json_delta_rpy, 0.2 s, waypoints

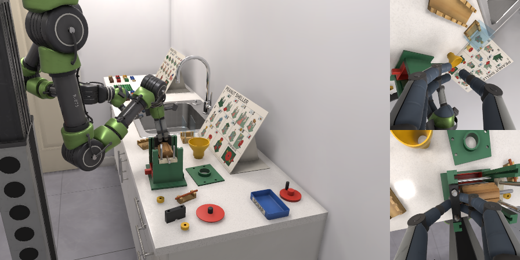R 415 9 152, 16 -11 -98, -9 -99 9, 10, tips 0 -13 144, 12 14 146, -12 13 146. L 358 171 205, 75 -13 -64, 60 55 59, 13, tips 0 16 146, 12 -15 147, -12 -15 147. Base. Camera 124 -1182 709, 31 86 -39, 94 -33 3

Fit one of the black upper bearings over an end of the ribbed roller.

{"right": {"position": {"x": 0.1, "y": -0.2, "z": 0.0}, "grip": 0.00, "thumb": {"thumb_x": 0.0, "thumb_y": 2.5, "thumb_z": -1.0}, "index": {"index_x": 0.0, "index_y": -2.0, "index_z": -1.0}, "middle": {"middle_x": 0.0, "middle_y": -2.5, "middle_z": -1.0}}, "left": {"position": {"x": 0.1, "y": -0.2, "z": 0.0}, "grip": 0.21, "thumb": {"thumb_x": 0.0, "thumb_y": 6.9, "thumb_z": 0.0}, "index": {"index_x": 0.0, "index_y": -6.9, "index_z": 0.0}, "middle": {"middle_x": 0.0, "middle_y": -6.9, "middle_z": 0.0}}, "base": {"forward": 0.1, "left": 0.0, "turn_left": 0.0}}
